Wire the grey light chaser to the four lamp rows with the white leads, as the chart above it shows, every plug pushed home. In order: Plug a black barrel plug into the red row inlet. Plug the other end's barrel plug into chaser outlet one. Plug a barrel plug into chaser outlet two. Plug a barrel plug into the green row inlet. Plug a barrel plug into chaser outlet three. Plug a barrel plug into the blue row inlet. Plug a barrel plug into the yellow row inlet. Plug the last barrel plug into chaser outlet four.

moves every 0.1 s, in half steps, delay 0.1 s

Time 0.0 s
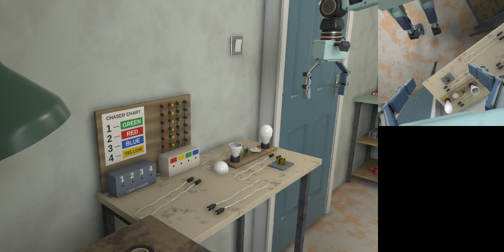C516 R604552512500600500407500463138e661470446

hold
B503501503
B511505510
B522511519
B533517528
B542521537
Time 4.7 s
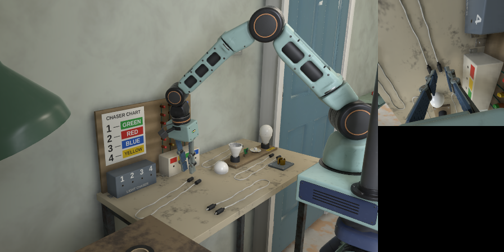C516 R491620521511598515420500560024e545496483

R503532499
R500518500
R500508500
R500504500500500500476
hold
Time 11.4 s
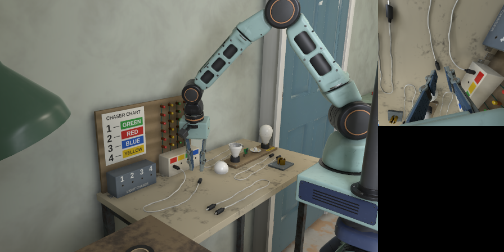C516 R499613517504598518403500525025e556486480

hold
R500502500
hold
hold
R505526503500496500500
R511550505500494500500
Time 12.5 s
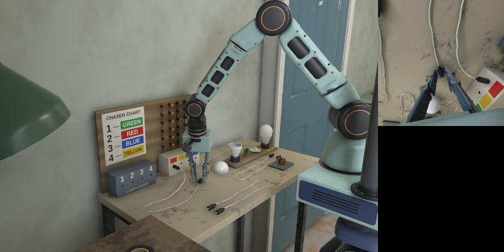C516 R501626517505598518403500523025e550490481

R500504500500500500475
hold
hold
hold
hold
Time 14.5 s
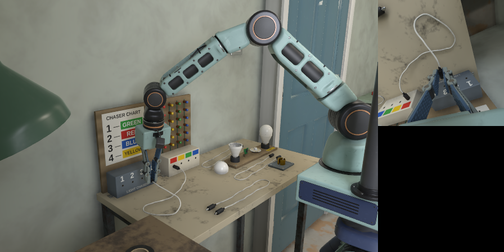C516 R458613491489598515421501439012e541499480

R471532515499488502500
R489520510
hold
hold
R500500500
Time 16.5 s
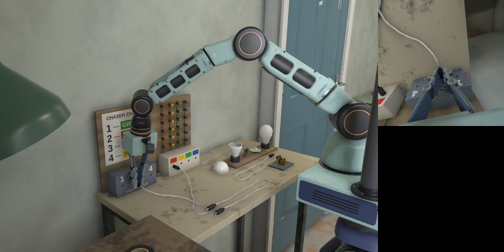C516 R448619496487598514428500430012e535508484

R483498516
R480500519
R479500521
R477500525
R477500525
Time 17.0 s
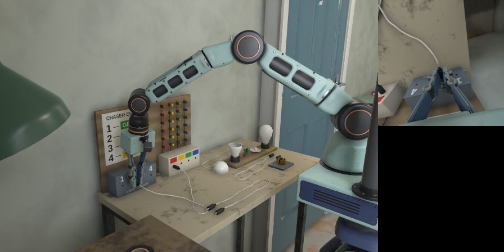C516 R447618497489598513428501430012e533511485

R482500518
R492500507
R501500498
R504500497
hold
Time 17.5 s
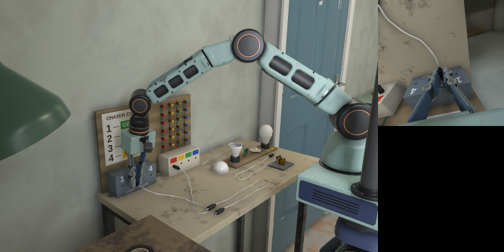C516 R446618497487598514428500430012e534510484

hold
R503500499500500500511
hold
hold
hold
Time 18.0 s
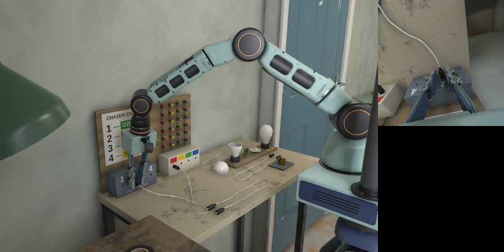C516 R447618497486598514429500430024e534509484

R500496500
R508480502500502500500
R518460504500504500500
R539446516500508500500
R561442531500514500500
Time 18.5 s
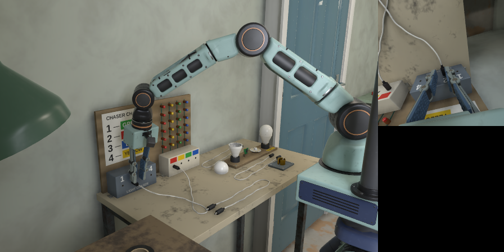C516 R450612498486598514427500432024e537506484

R580448551497522501500
R590458567497526501500
R594474578498528499500
R593486579498530499500
R593494584500532500500
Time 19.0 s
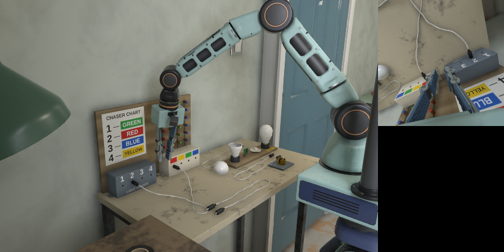C516 R475601517489598516412498452024e556487488

R591496588500534500500
R591498588500536500500
R590500587500536500500
R590500585500536500500
R591500588500536500500
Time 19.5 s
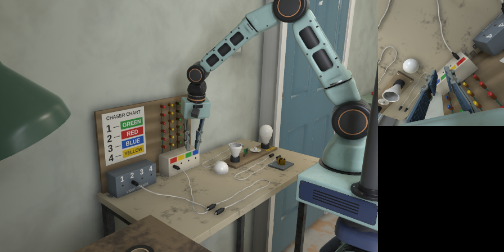C516 R500601541493598519401496483024e567481492

R591500588500536500500
R590500587499538502500
R591500588499538502500
R590500587502536501500e523500531
R589502588502534501500
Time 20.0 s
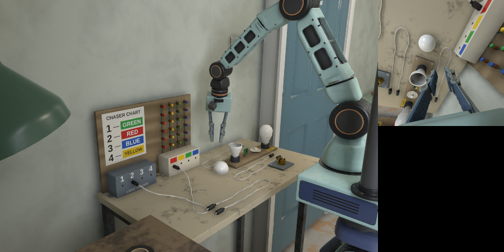C516 R522601562498598519401495515024e573480497

R586504589502534501500
R578510597500534500500
R567516602500532500500
R551526608502528501500
R539534609503526499500
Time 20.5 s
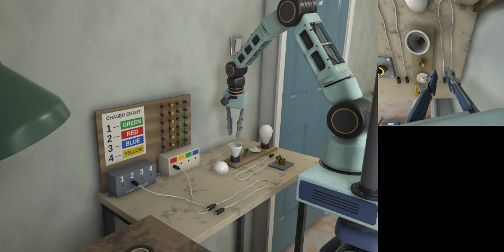C516 R543603589503598519411494545024e575484510

R519538600503522499500
R504536584502518501500
R497528563504512502500
R497520543504508502500
R496510522
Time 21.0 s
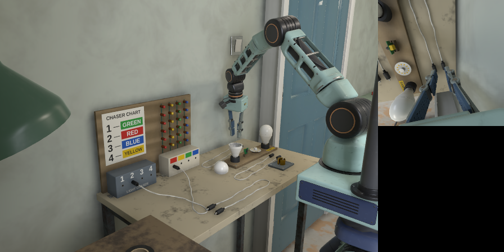C516 R546612612506598519420494560024e570499527

hold
hold
hold
R496526503501498498500
R494550508
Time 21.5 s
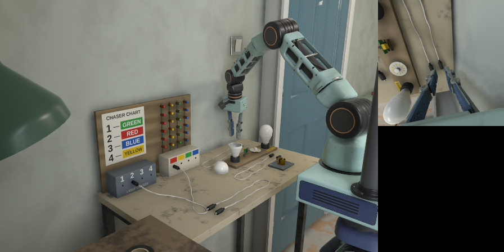C516 R546614614506598520421493560024e570501529

R494558508500498500500
R498546504
R500530500
R499518502
hold
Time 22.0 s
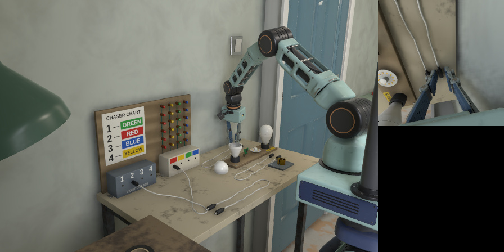C516 R545626615506598520420493559024e567508533

R500502500500500500476
hold
hold
hold
hold
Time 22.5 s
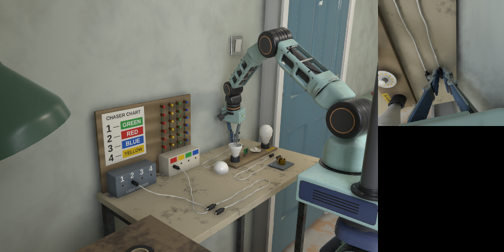C516 R545626615506598520420493559013e567508533

hold
R500498500
R497480492
R494460480500498500500
R484444459500492500500
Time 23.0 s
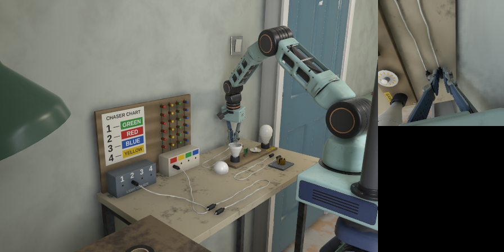C516 R545622613506598520419493559012e567505531

R472438442498488499500
R462428422499482497500
R458426411499480497500
R457426409498478499500
R455426408496476498500
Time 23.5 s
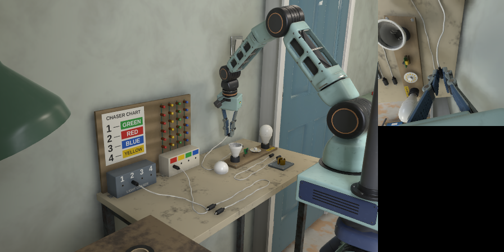C516 R536605595503598521412493547012e569492517

R454426405496474498500
R453430407497472496500
R449436407497472496500
R442442404497470496500
R436452406498470499500
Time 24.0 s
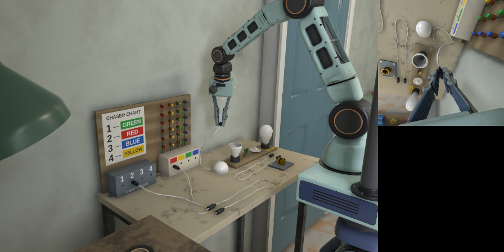C516 R521584566500598520402496519012e577478495

R429462407498470499500
R422472408498470499500
R415482409499468497500
R412492410499468497500
R411500412498468499500
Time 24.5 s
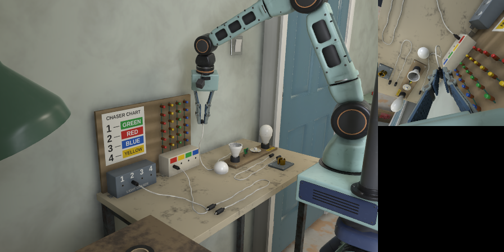C516 R500577540496598519401498489012e575477488

R410508413500468500500
R410516415500468500500
R410528413500470500500
R414536415500470500500
R418546417500470500500
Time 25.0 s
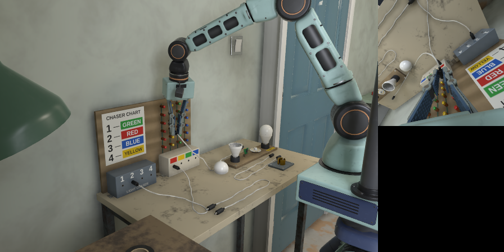C516 R478582519492598518407499464012e565481486

R420558420500472500500
R424568426500474500500
R428572428499474502500
R430576429499476502500
R432578434500478500500e439564489
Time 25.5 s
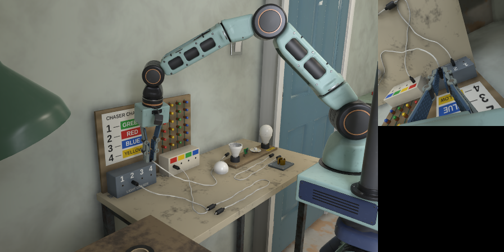C516 R457599497489598515419500441012e547494482

R438574444502482501500e444564491
R448566460501486503500e456558490
R463552480499490502500e468546494
R477540498499494502500
R489522504
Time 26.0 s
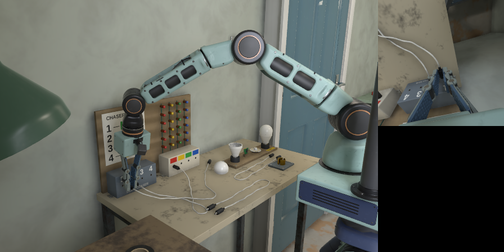C516 R443617486488598514428501431012e533511479

hold
hold
R500498500
hold
R499498502
R500498504
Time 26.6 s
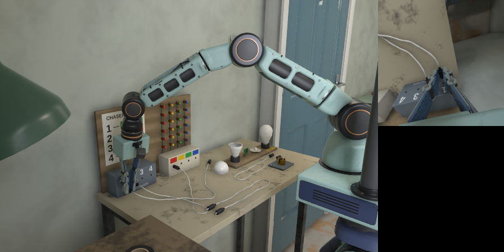C516 R443619487487598514428500430012e531512479

R497498507
R495498506
R494498508
R491500509
R490500511
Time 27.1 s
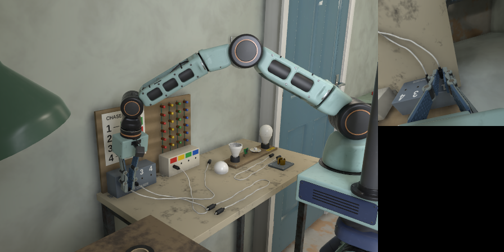C516 R441618489487598514428500430012e531514480

R490500511
R487500514
R483502516
R482502518
R482502518
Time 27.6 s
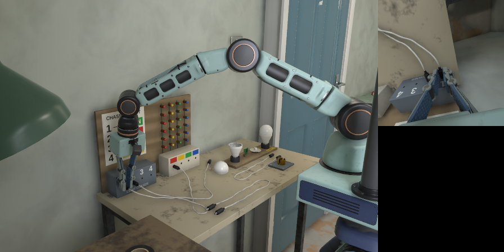C516 R439618490488598513428501430012e529517481

R482502520
hold
R487502514
R496502503
R503502499
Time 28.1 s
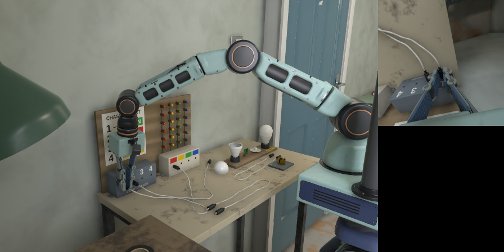C516 R439618490488598513428501430012e529517482

R503502499
hold
hold
R502500501500500500511
hold
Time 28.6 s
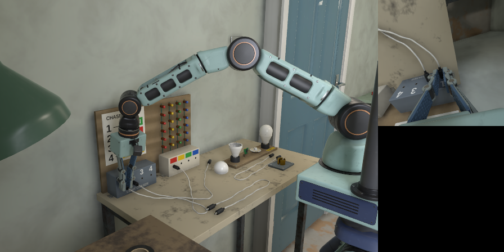C516 R440618490486598514428500430013e530515481

R501500498
hold
R502488496
R507468494500502500500
R526456501498508499500
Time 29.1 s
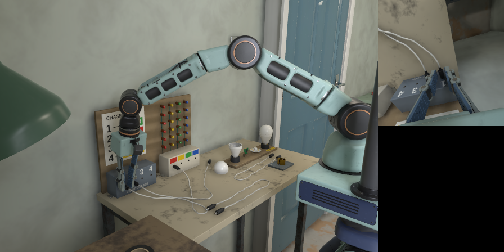C516 R440616490487598514428500430024e531514481

R552458516498514499500
R575470542498520499500
R588484566497526501500
R593494584497532501500
R593498588498536499500
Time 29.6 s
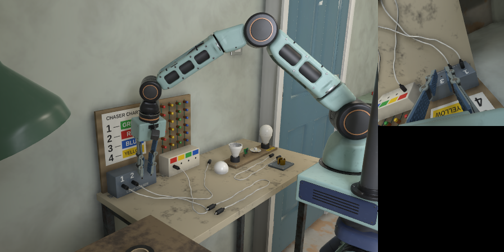C516 R460608503488598515415498447024e545496485

R593498588496538498500
R592500586496538500500
R591500588497540501500
R591500588497540501500
R591500588497538501500
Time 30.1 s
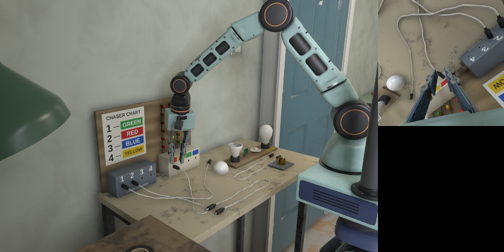C516 R483608525492599515403496478024e555489490

R591500588499538502500
R590500589499538502500
R588502590500534500500
R579508586498528499500e525498536
R563512578499522502500
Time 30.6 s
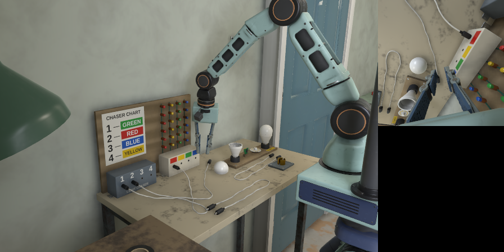C516 R509609551496599515401494514024e566484499

R540518565500518500500
R514524546500512500500
R499520530500506500500
hold
hold
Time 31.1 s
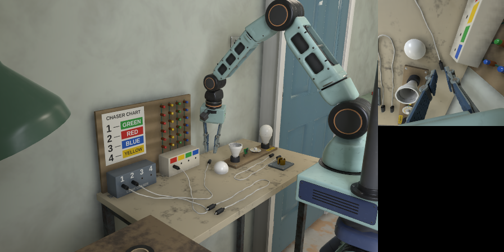C516 R514613563497599514403493524024e565487506

R499500497
hold
hold
R498526504
R497550505
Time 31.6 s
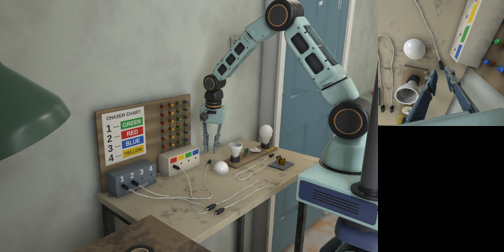C516 R514615563497599515403493524024e564488506

R496558505
R497546501503502499500
R498530499
R500518500
hold
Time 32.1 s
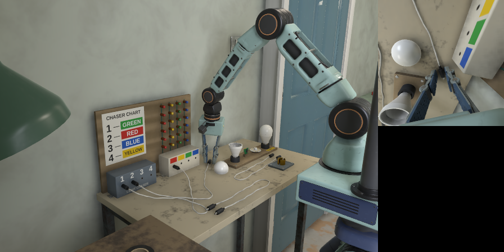C516 R513626564497599516403494525024e559494509

R500502500499498502476
hold
R498502499500500500500
R500502500
hold
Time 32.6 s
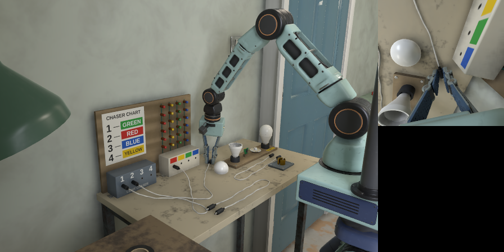C516 R513626563497599516403493524013e559494509

hold
R500498500
R501484498
R503464493500494500500
R508444477501476498500
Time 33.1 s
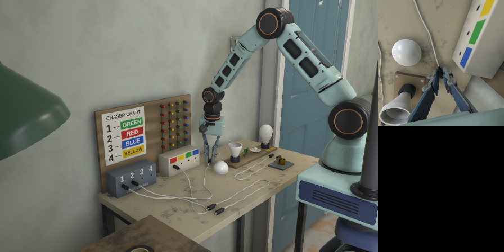C516 R514624563497599516403493524012e559493509

R507438461499458497500
R487452447498440495500
R464470436499430493500
R448488433501424494500
R442498435501426494500
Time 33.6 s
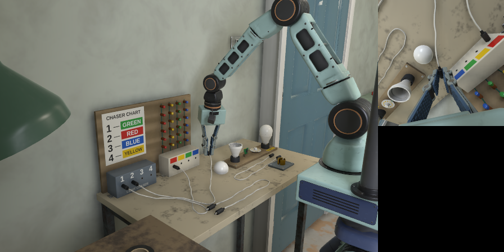C516 R509612550493599513404497473012e568484503

R446510450500436496500
R455522468502448496500
R470530488501466498500
R483530503500484500500
R492518507499494502500
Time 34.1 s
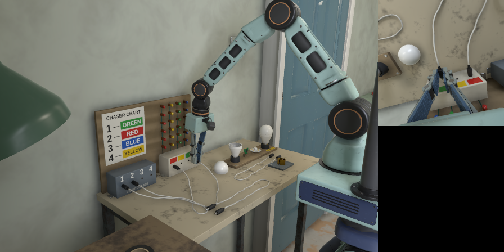C516 R498616541491599511427501432012e564488505

R498506504
hold
hold
R495500506
R492500512
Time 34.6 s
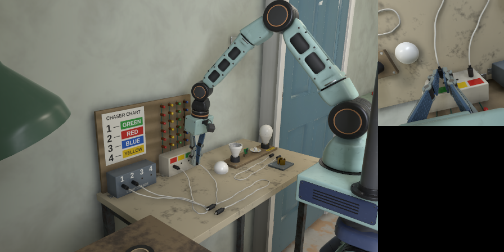C516 R497618542490599510428500431012e563489506

R490500513500498500500
R490500511
R490500511500500500500
R488500512
R486500516
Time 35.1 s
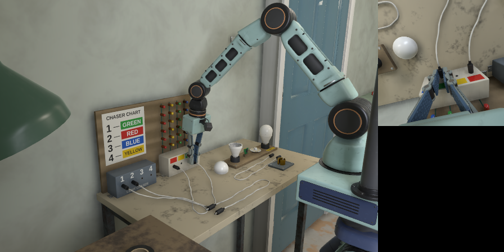C516 R495618544491599510428500430012e562491508

R485500517
R482502518
R482502518
R482502520
R483502516
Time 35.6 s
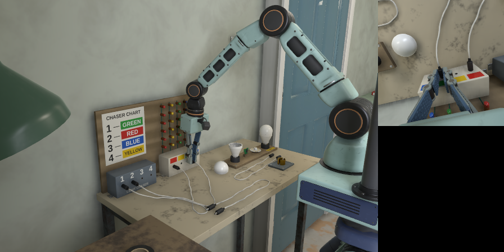C516 R494618545492599509428501430012e560493510

R492502507
R503502499
R504500497
R504500497
hold
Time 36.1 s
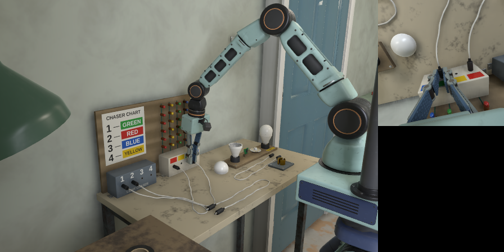C516 R494618545490599510428500430012e561491509

hold
R504500497500500500511
hold
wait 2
R502494492
R505480480500496500500
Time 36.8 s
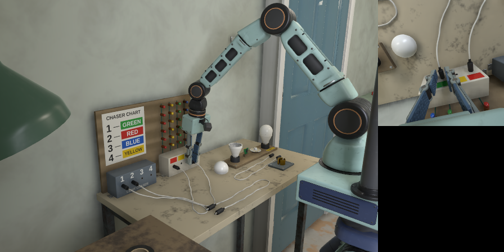C516 R495618545490599510428500430024e561491508

R513476458500486500500
R521482432500472500500
R526490408500454500500
R529494392500440500500
R532498385500428500500e543472483
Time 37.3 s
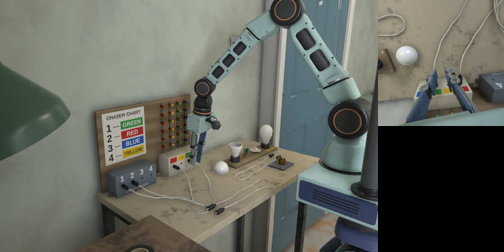C516 R499614530488599508445500417024e568484502

R532500387499422502500
R531500384499418502500
R531500384499418502500
R531502384497420501500
R532502385496424500500
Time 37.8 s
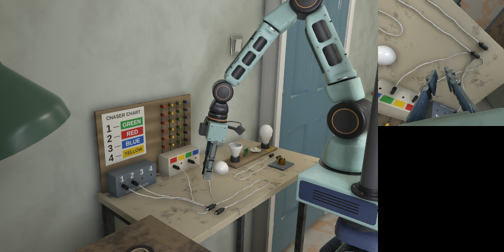C516 R509613496483599497523501403024e579478497

R528502394497434501500
R525502406497446501500
R520502425496462500500
R516502443496474498500
R508502464498486499500
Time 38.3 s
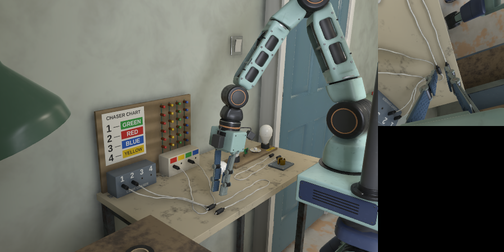C516 R516613471486598488568501426024e579477495

R503502484
hold
hold
hold
R496526500
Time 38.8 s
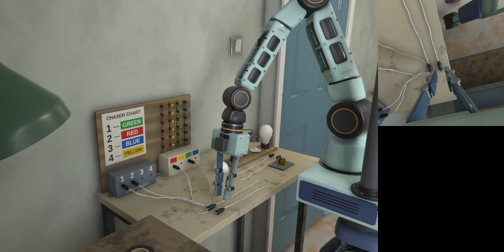C516 R517614467487598487571500429024e579477494

R492550498
R493554497497498501500
R498544499
R502530501
R500516500
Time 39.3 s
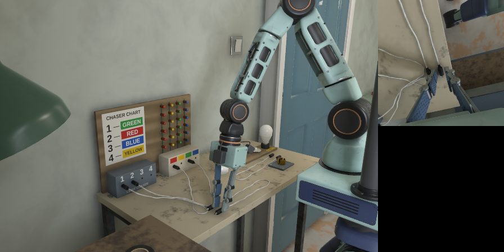C516 R516625467487598485571499430024e568483497

R500506500
R500504500500500500490
R500504500501500498490
R500504500500500500490
R501502498500500500486
